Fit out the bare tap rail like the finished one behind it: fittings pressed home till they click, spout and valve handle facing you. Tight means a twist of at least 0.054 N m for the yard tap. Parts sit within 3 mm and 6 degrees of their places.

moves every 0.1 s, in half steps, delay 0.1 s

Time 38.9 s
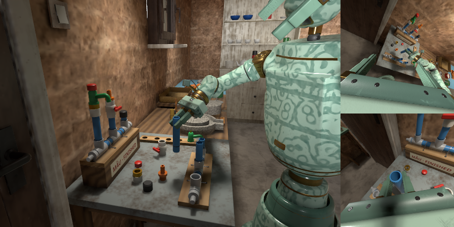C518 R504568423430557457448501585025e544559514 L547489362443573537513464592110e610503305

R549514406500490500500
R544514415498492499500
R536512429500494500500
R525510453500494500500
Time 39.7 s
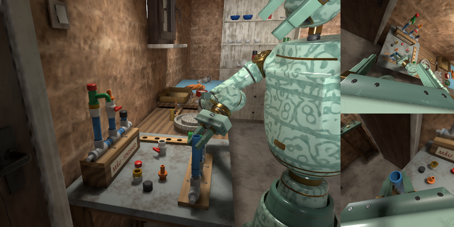C518 R516573398434558451441501580025e545563493 L547489362443573537514464592110e610503305

hold
hold
R501502502
R501506502
R501516502500502500500
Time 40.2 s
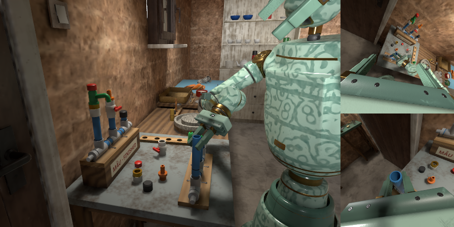C518 R516574398434557451441501580025e545563494 L547489362443573537514464592110e610503305

R501526502
R502532501
R502532501
R499528502
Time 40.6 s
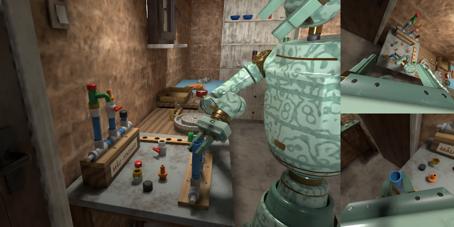C518 R516580398434558452441501581025e546565495 L547489362443573537514464592110e610503305

R499520502
R499522502
R500526500
R498528499
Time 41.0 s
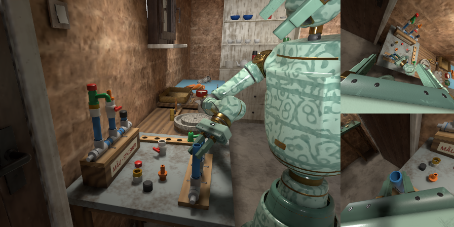C518 R516581398433556451442501581026e547566495 L547489362443573537514464592110e610503305

R501530502
hold
hold
R499524502
R499512502
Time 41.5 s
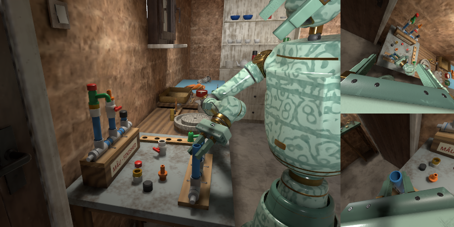C518 R516581398433556451442500581025e547566495 L547489362443573537514464592110e610503305

R499508502
hold
hold
hold
